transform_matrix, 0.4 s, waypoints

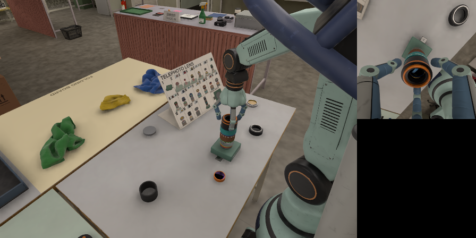R 289 -135 169, 0 0 -100, -100 -3 0, 71, tips 0 -44 146, 38 20 146, -36 23 146. Base. Camera 38 500 701, 49 -62 -62, -80 -60 -4
matrix: 0.027 -1.000 -0.001 0.289 -1.000 -0.027 -0.001 -0.135 0.001 0.001 -1.000 0.169; gripper: 0.071; thumb: 0.000 -0.044 0.146; index: 0.038 0.020 0.146; middle: -0.036 0.023 0.146
base: 0.000 0.000 0.000

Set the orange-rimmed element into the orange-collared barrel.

matrix: 0.015 -1.000 0.000 0.288 -1.000 -0.015 -0.001 -0.122 0.001 0.000 -1.000 0.214; gripper: 0.076; thumb: 0.000 -0.046 0.146; index: 0.040 0.022 0.146; middle: -0.038 0.024 0.146
